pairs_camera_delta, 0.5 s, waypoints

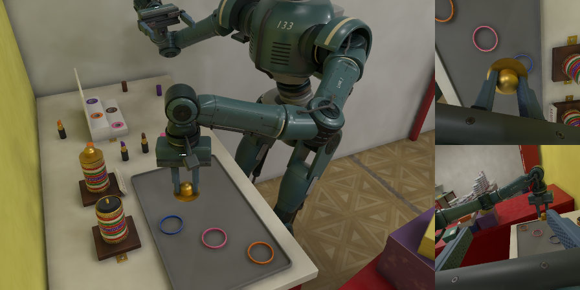R -125 -317 983, 47 57 -67, -88 34 -34, 110. L -69 91 801, 0 81 59, -100 1 -2, 29. Base. Camera 703, 0 -81 -59

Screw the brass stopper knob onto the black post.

R: position x=+0 y=+0 z=+0 | L: position x=+2 y=+2 z=-56 rotation rx=-0.3 ry=-14.8 rz=-10.7 grip=-6 | base forward=+0 left=+0 turn_left=+0.0
